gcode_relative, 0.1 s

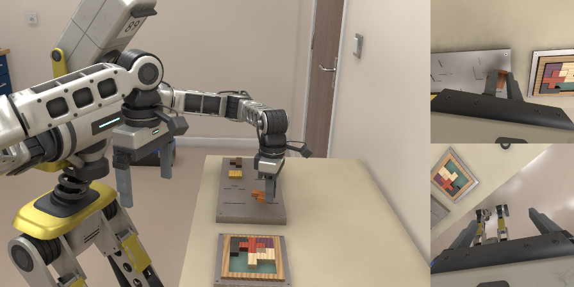R 370 -201 273, 0 0 -100, 0 -100 0, 110. L 469 200 77, 1 0 -100, 12 -99 0, 19. Base. Camera 779 -732 620, -42 83 -37, 89 46 0

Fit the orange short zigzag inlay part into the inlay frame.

T2 G91 G1 X-0.2 Y-12.7 Z0.2 A0.1 B0.0 C-4.1 S10.5
